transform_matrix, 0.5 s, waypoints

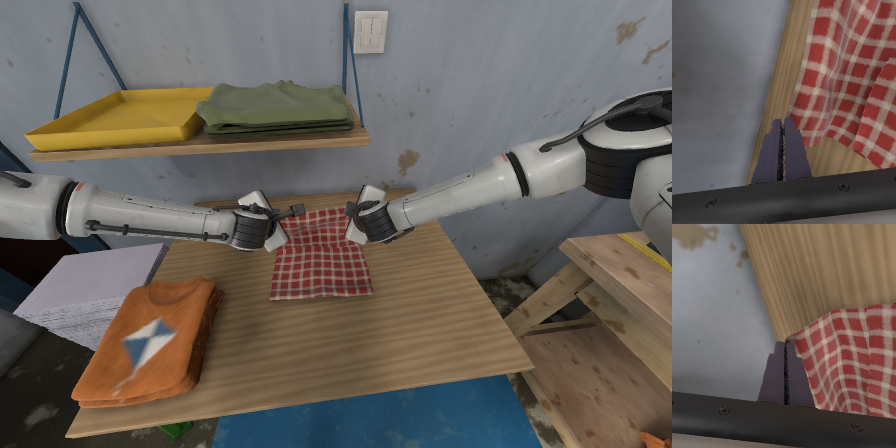R 656 -110 961, 83 2 -56, -52 41 -75, 2. L 654 112 962, 82 -1 -57, -52 -41 -75, 4. Base. Head -6 43. Camera 152 -8 1378, 73 -7 -68, -10 -100 0
right matrix: -0.215 -0.517 0.829 0.656 -0.913 0.407 0.017 -0.110 -0.346 -0.753 -0.559 0.961; gripper: 0.002
left matrix: 0.229 -0.520 0.823 0.654 -0.910 -0.415 -0.009 0.112 0.346 -0.747 -0.568 0.962; gripper: 0.004
base: 0.000 0.000 0.000
head: -0.099 0.750

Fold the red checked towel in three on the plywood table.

right matrix: -0.051 -0.581 0.812 0.624 -0.996 0.095 0.005 -0.113 -0.080 -0.808 -0.583 0.979; gripper: 0.000
left matrix: 0.063 -0.586 0.808 0.623 -0.995 -0.104 0.002 0.113 0.083 -0.804 -0.589 0.980; gripper: 0.000
